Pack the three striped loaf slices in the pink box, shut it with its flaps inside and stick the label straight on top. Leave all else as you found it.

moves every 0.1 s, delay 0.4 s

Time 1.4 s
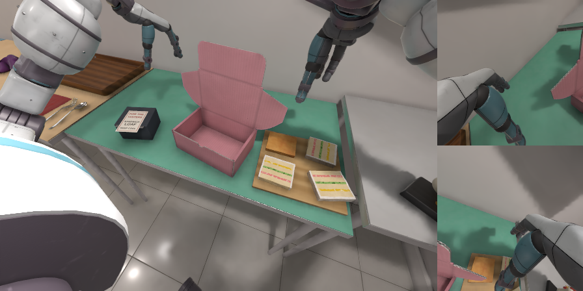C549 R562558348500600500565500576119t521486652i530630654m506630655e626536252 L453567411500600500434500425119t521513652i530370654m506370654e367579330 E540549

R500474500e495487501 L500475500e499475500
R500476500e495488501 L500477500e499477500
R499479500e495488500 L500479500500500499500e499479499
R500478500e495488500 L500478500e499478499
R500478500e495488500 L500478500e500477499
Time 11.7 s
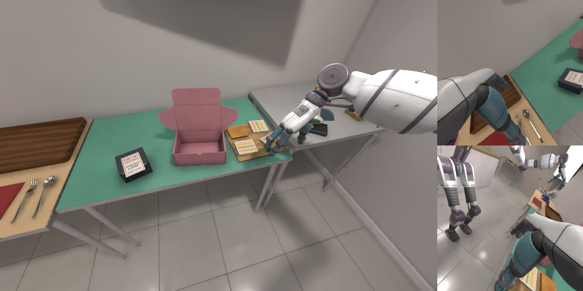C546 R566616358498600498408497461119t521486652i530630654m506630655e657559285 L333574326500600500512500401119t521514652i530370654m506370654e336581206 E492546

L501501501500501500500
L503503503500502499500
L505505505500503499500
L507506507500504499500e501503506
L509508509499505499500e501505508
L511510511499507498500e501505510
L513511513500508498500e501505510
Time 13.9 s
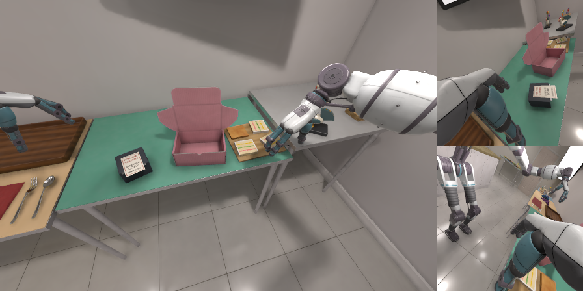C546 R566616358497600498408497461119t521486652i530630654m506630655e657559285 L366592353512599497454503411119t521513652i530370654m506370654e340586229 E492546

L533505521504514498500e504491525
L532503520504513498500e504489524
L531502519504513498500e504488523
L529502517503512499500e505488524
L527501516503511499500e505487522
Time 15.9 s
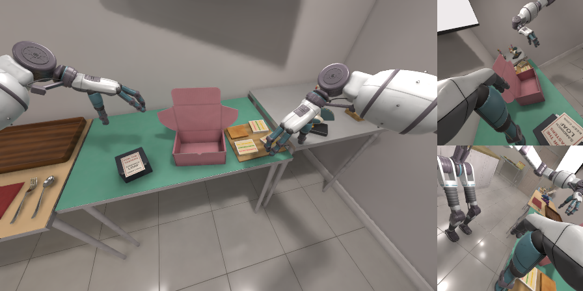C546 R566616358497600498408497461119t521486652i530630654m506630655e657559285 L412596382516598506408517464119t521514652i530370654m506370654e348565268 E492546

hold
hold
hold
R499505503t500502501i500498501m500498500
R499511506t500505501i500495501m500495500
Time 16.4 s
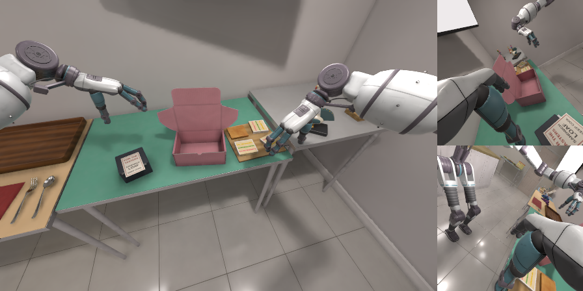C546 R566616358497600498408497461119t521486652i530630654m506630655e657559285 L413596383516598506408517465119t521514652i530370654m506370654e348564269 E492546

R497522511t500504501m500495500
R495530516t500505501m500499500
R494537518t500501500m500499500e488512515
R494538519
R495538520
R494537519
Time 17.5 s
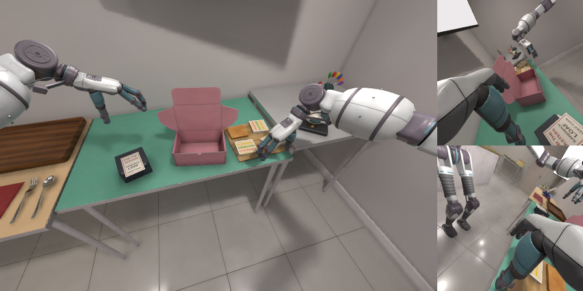C546 R563639370497600498408496461113t522492653i530625655m506625654e648568294 L413595383516598506408517465119t521514652i530370654m506370654e348563269 E492546

R500503500501500499500
R500500500
hold
hold
R500504501
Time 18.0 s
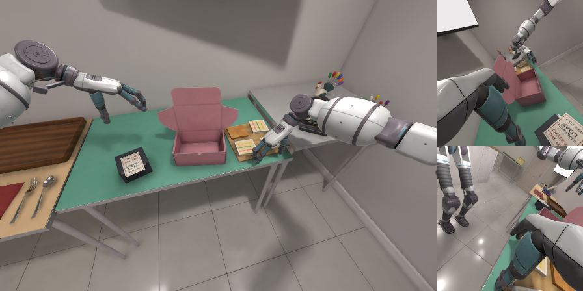C546 R561651376497600498408496462113t522492653i530625655m506625654e643574299 L413595383516598506408517465119t521514652i530370654m506370654e348563269 E492546

R499508502
R498514503
R497517505
R497514508500499500500
R497508510
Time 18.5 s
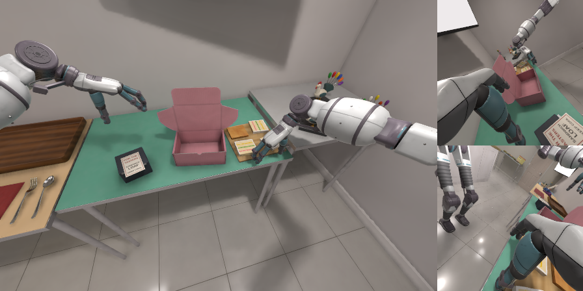C546 R561651376498600499408497462113t522492653i530625655m506625654e643574299 L413595383516598506408518465119t521514652i530370654m506370654e348564269 E492546

R496502511
R497501511
R497500512
R496500512t498499500
R496500513m499499500
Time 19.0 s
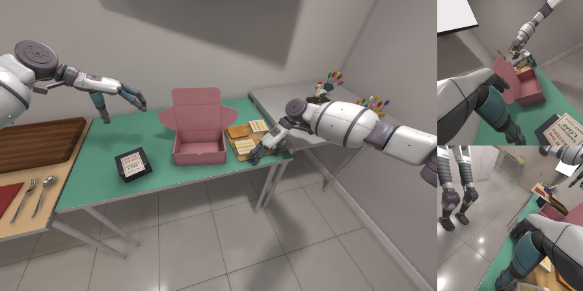C546 R560657380497600499408497461113t522492653i530625655m506625654e639577302 L413595383516598506408517465119t521514652i530370654m506370654e348564269 E492546

R497500512
R497500509t498500500e494498506
R498500506e496497504
hold
R500500501t498500500
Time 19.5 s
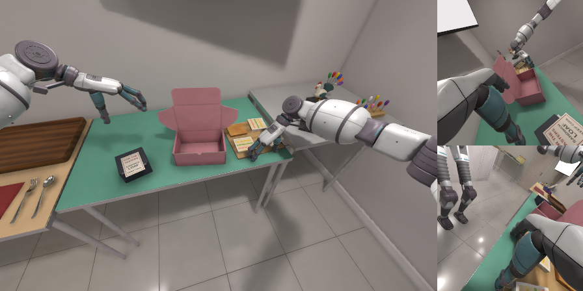C546 R558657385498600499408497461113t522491653i530625655m506625654e635578305 L413595383516598506408517465119t521514652i530370654m506370654e348564269 E492546

hold
hold
hold
R500498499
R500494498
R501488497t501500500
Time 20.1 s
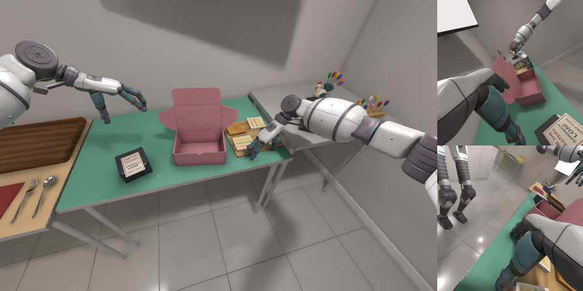C546 R557657387498600499408497461113t521491653i530625655m506624654e633578308 L413596383516598506408518465119t521514652i530370654m506370654e348564269 E492546

R500483497
R498478502500501501500
R493476508500502501500
R483482514500504500500
R473491517500505500500e484497515
R468498518500507500500e480499518
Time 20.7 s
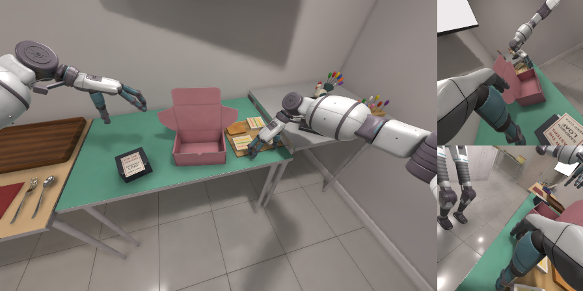C546 R558653386498600499408498461113t521491653i530625655m506624654e634576307 L413595383516598506408518465119t521514652i530370654m506370654e348564269 E492546

R467499520500508500500
R468500518500508500500
R470501516501507500500
R478500512501505500500
R485500509501503500500
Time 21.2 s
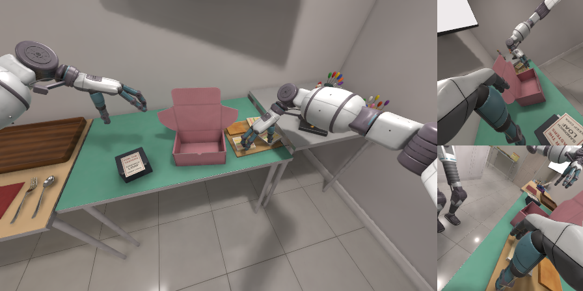C546 R548646393497600499405497468113t521491653i530625655m506624654e629575312 L413596383516598506408517465119t521514652i530370654m506370654e348564269 E492546

hold
hold
hold
R500500500
R500500500500501500500
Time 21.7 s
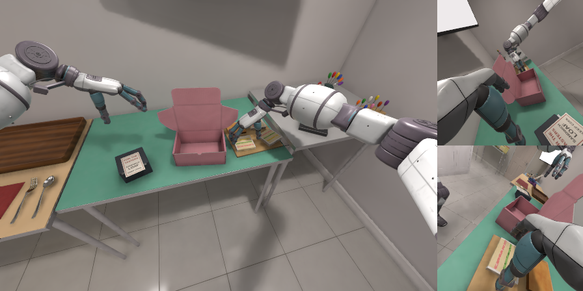C546 R536646400497600499403497478113t521491653i530625655m506624654e621576318 L413596383516598506408517465119t521514652i530370654m506370654e348564269 E492546

hold
R500500500
hold
R500501500
R500504500
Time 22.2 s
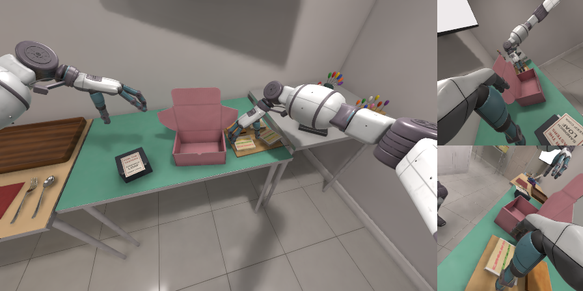C546 R535646401497600500402497478113t521491653i530625655m506624654e620576318 L413596383516598506408518465119t521514652i530370654m506370654e348564269 E492546

R501508500
R501512500
R501514500e499503500
R500514500
R500511500
R500507500
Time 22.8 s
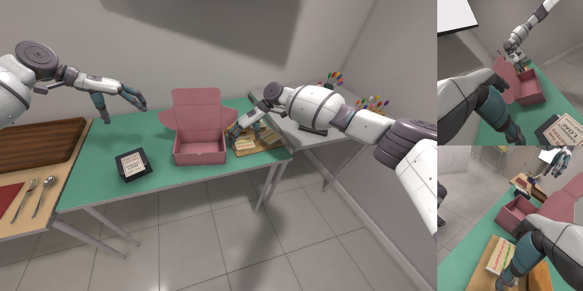C546 R535648401497600500402497479113t521491653i530625655m506624654e620577318 L413596383516598506408518465119t521514652i530370654m506370654e348564269 E492546

R500504500
hold
hold
hold
Rt500502500i500498500m500498500
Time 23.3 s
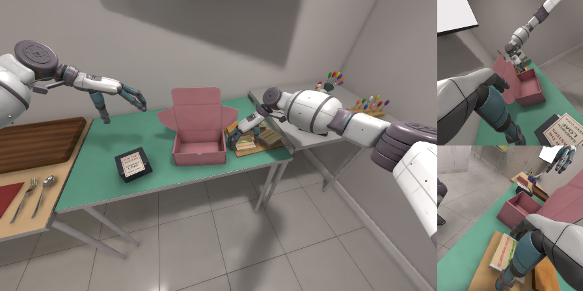C546 R535653401497600500402497479113t521491653i530625655m506624654e620579318 L413595383516598506408518465119t521514652i530370654m506370654e348563269 E492546

Rt500505500i500495500m500495500
Rt500508500i500492500m500492500
Rt500509500i500496500m500495500
Rt500504500i500496500m500495500
Ri500499500m500499500
Rt500501500i500498500m500499500
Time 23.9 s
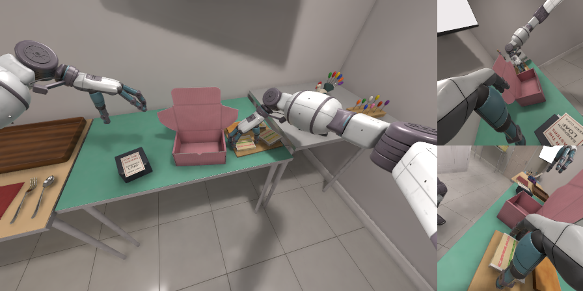C546 R535654401497600500402497479105t521495653i530620655m506621654e619579318 L413595383516598506408518465119t521514652i530370654m506370654e348564269 E492546

Rt500502500m500499500
hold
Ri500499500
Rt500501500i500498500m500499500
hold
Rt500502500m500498500
R500500497
R501500493i500499500
R501500486500501500500t500502500i500498500
R502500481m500499500
R502500479500501500500m500498500
R502500481500502500500
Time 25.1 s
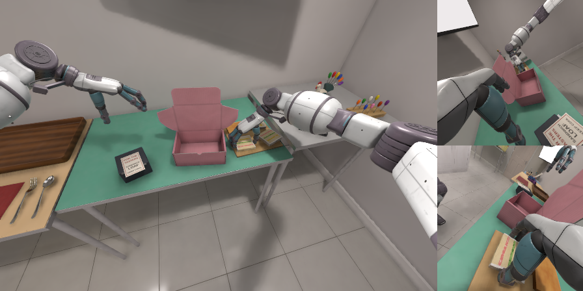C546 R535654400497600500402497479090t521503653i530614655m506614654e620579317 L413595383516598506408518465119t521514652i530370654m506370654e348564269 E492546

R501500483i500499500e514496490
R501501483499502500500e512495492
R501501484
R501503483500502501500
R502504484500502503500
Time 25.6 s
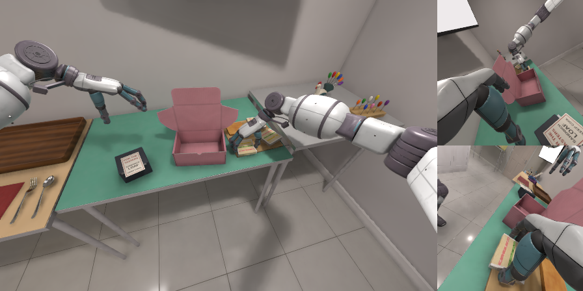C546 R536654392498600500402498481088t521504653i530613655m506613654e627579312 L413595383516598506408518465119t521514652i530370654m506370654e348564269 E492546

R503506484499502504500
R502506485
R501504484500501500500
R500503482500502498500
R500502478500503497500
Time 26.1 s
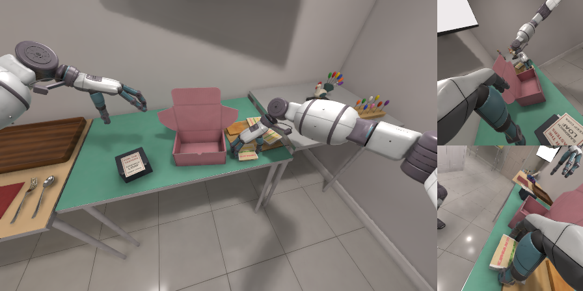C546 R536655384496600500401496484087t521504653i530612655m506612654e633578307 L413596383517598506408518465119t521514652i530370654m506370654e348564269 E492546

R501501477e513493489
R501500477500501500500e513493489
R502499482
R501500488
hold
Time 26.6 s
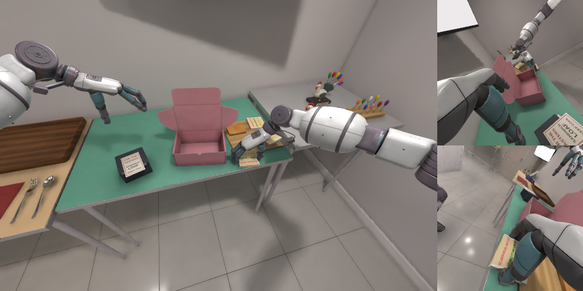C546 R537657375497600500401497488087t521504653i530612655m506612654e638579302 L413596383516598506408518465119t521514652i530370654m506370654e348564269 E492546

hold
hold
hold
R500498500500502500500
R500496500500503500500t500498500i500502500m500501500
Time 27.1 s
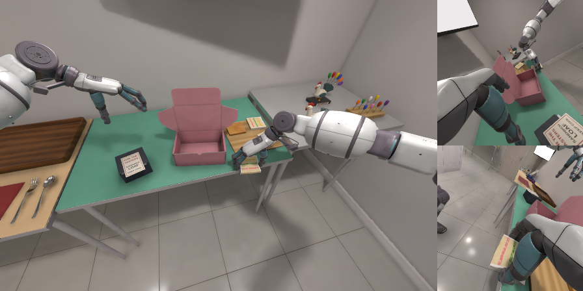C546 R537657367497600500401497489087t521505653i530612655m506612654e643577298 L413596383516598506408518465119t521514652i530370654m506370654e348564269 E492546

R500491500500505501500t500494500i500506500m500506500
R500488501500506502500t500491500i500508500m500508500
R501486501500507502500i500506500
R501487500500507502500m500503500
R500489500500506502500
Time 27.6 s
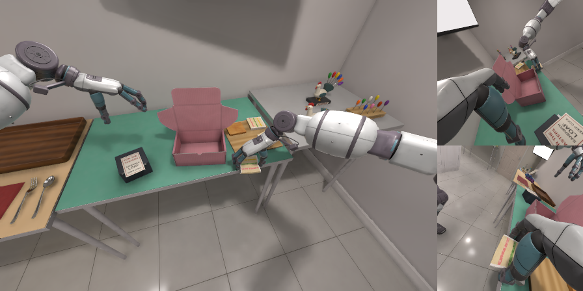C546 R537656367497600500401497491088t521504653i530612655m506613654e643576298 L413596383516598506408518465119t521514652i530370654m506370654e348564269 E492546

R500493500500504502500
hold
hold
hold
R500500499500504500500t500503500i500496500m500497500
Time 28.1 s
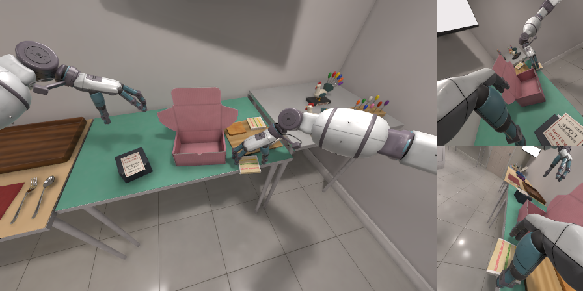C546 R537650368494600500400494502105t521495653i530621655m506620654e646574295 L413596383516598506408518465119t521514652i530370654m506370654e348564269 E492546

R500499497500510500500t500507500i500493500m500493500
R501499493500519500500t500509500i500491500m500490500
R501498490501526500500t500510500i500490500m500489500
R502498489501529501500t500510500i500495500m500495500
R501497489501529501500t500504500i500495500m500495500
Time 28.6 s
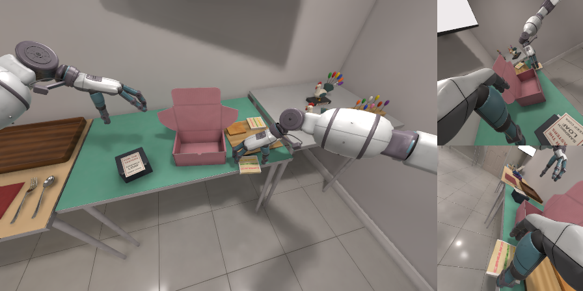C546 R537649367493600500400493507101t521497653i530618655m506619654e647574294 L413596383516598506408518465119t521514652i530370654m506370654e348564269 E492546

R501498489501529501500t500503500i500496500m500496500e512510477
R500498490501530501500t500501500i500498500m500499500e509519477
R501500489502531501500t500499500i500499500m500499500
R501499489504531502500t500499500
R502502489507530503500t500501500i500498500m500499500
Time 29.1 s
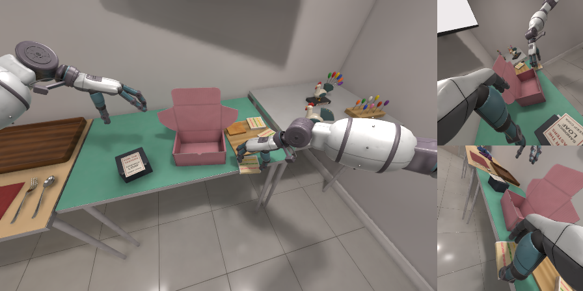C546 R538648363493600504413492549077t521510653i530607655m506607654e654570286 L413596383516598506408518465119t521514652i530370654m506370654e348564269 E492546

R502506489512526505500t500502500i500499500
R501509489516522506500i500499500m500499500
R501512490520517507500
R501514492523514507500
R502516492524511506500e496535474
